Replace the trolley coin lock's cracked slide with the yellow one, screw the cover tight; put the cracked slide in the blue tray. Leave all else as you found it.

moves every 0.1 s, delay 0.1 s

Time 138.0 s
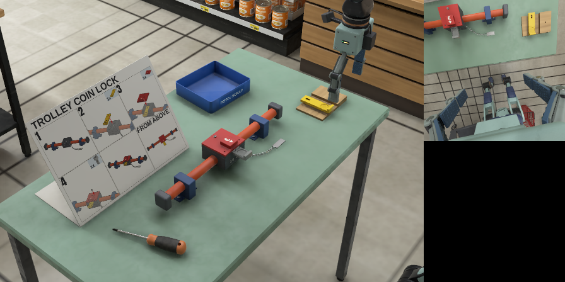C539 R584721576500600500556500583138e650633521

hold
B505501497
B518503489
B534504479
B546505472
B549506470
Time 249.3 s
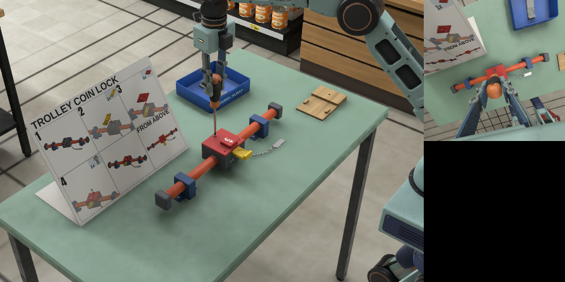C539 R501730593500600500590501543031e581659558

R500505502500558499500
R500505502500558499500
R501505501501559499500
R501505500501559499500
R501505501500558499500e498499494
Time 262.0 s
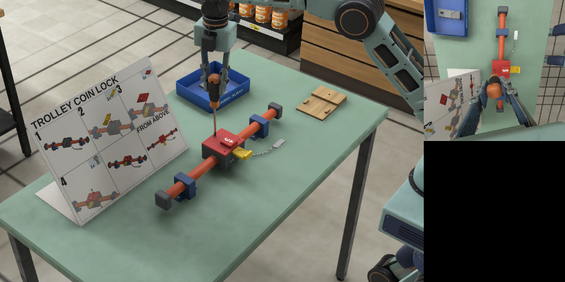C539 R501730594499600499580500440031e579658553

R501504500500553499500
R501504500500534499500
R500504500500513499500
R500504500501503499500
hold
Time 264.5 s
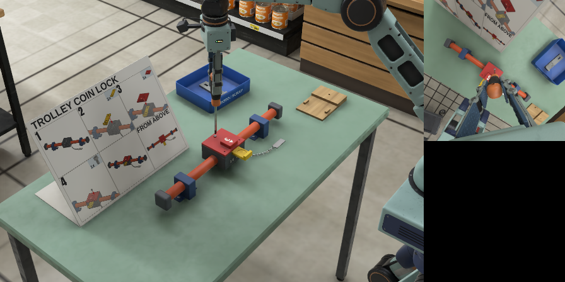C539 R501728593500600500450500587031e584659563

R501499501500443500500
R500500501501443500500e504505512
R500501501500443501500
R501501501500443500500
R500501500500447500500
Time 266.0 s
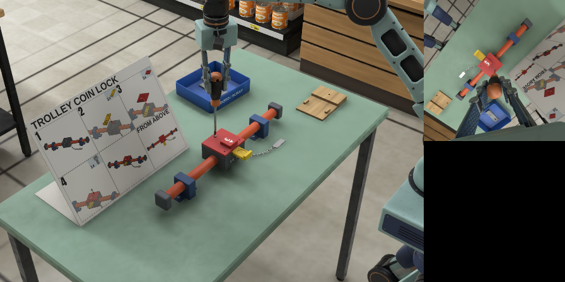C539 R502729593500600500405500469031e586662570

R500506500500504500500
R500504500500512500500
R499504500500530499500
R499504500500547499500
R499504500500554499500
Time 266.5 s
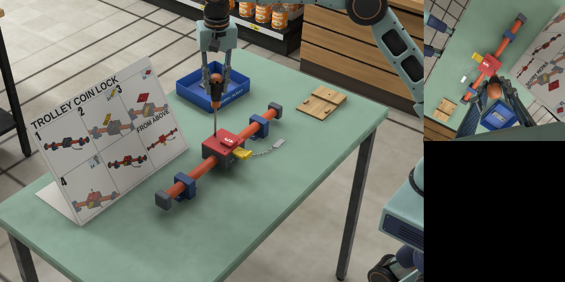C539 R502730593500600500400500500031e586661568

R499504500500553499500
R499504500500541499500
R499504500501527499500
R500504500501521500500
R500504500500520500500
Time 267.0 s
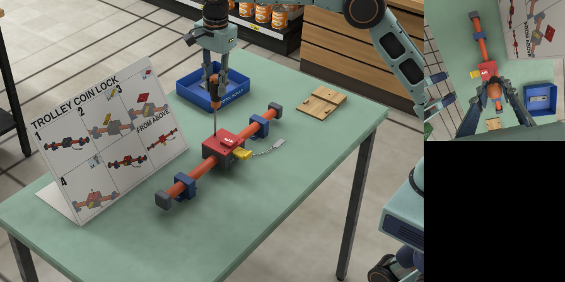C539 R501730593500600500427500568031e584659564

R499504501500519500500
R499504500500521499500
R499504500500534499500
R499504500500549499500
R498504501500556499500
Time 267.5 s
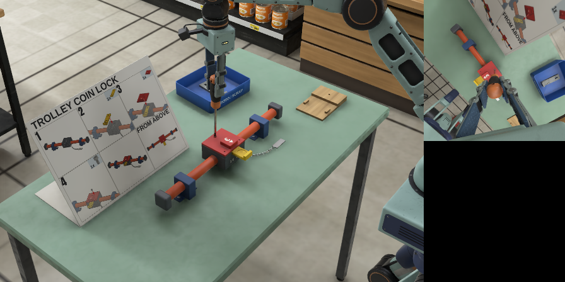C539 R501730593500600499480501598031e583659562

R498504501500554499500
R499504501500540500500
R500504501501527500500
R499504500501521500500
R499504501501520499500
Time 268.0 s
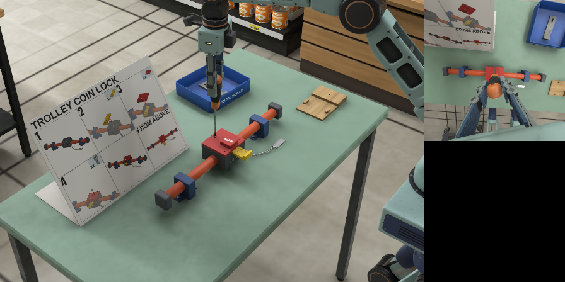C539 R501730593500600500546500589031e582659559

R499504501500519500500
R500504501500521500500
R499504501500535500500
R499504501501549499500
R499504501500556499500
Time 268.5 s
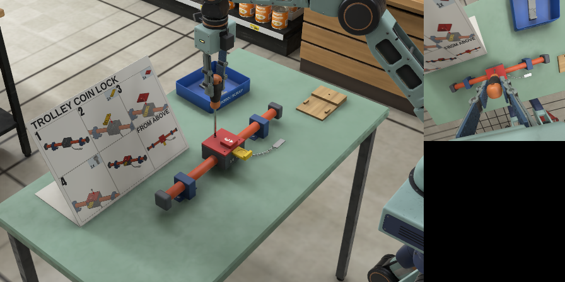C539 R501730593500600499587500549031e580659557

R500504502500556500500
R501504502501557500500
R500504501501557499500
R500504501500557499500
R501504501500558499500e498500494
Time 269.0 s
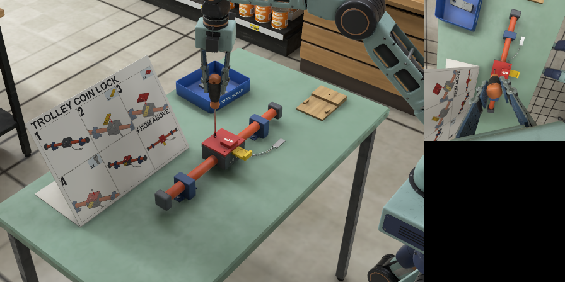C539 R501730594500600499586500449031e578658552

R501504500501556499500
R501504500501552499500
R500504500500534499500
R500504500501512499500
hold
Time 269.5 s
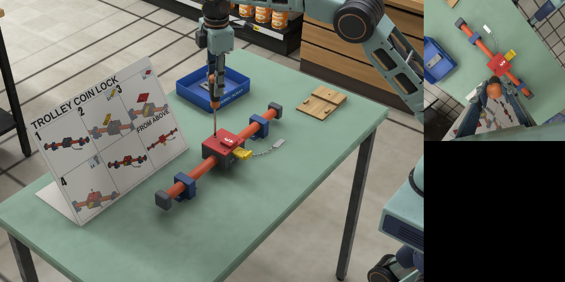C539 R501730594500600500532500405031e578658550

hold
R500499501
R500494501500497500500
R499493500500477500500
R499494499501455500500
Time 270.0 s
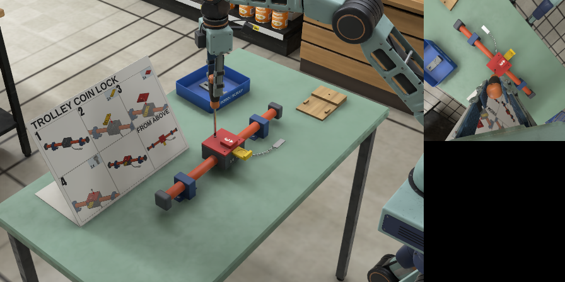C539 R501728594500600500545500411031e578658550

R498500499501445500500
R499500499500443500500
R500500500499443500500
R500500500500443500500
R499500499500443501500
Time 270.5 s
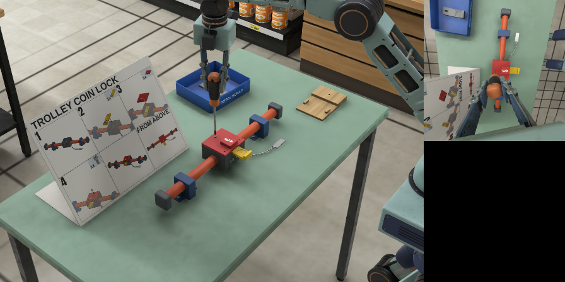C539 R501729594500600500600500495031e579658554

R500499499500444501500
R501499499500444500500
R500500499500442500500
R500500499500443500500
R501500500500443500500
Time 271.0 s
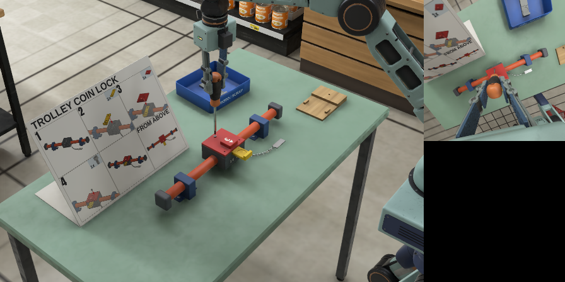C539 R501728593500600500552500585031e581659558

R501500500500444500500
R501500499500443500500
R501500499501443501500
R501499500501443501500
R501499500500443500500
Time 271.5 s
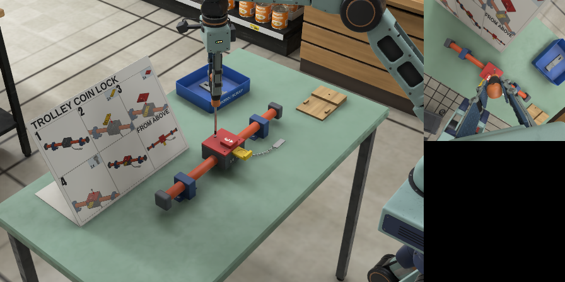C539 R501729593500600500461500592031e584659562

R501500501500443500500
R501501501500443500500e505504512
R501501500500442500500
R500501501500443500500
R500501501500447501500
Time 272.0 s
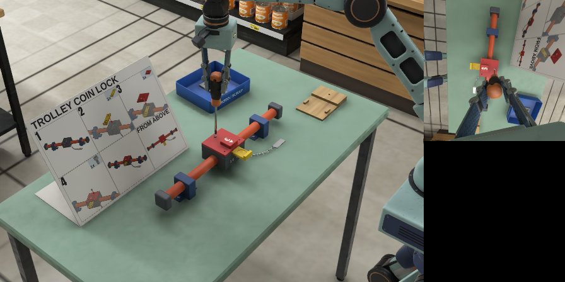C539 R502729593501600500400501498031e585661568

R501500500500467501500
R501500500500488500500
hold
hold
R499501500500500500500
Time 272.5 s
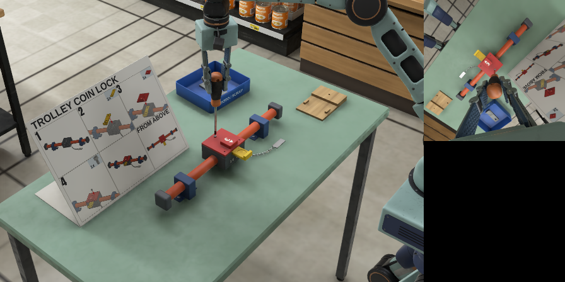C539 R502729593500600500405500469031e586661569

R499502500
R499504500
R500506500
R500505500500504500500
R500503500500512500500
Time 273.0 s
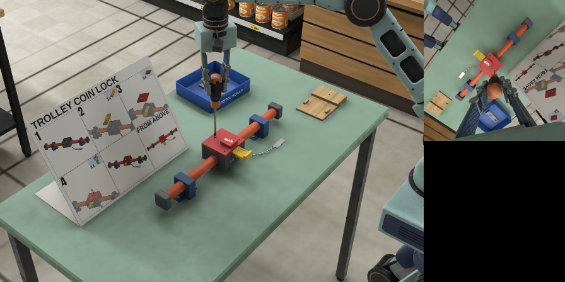C539 R502730593500600500404500471031e586662569

R499503500500530500500
R499504500500547500500
R499504500500555500500
R499504500500557499500
R498504500500558499500
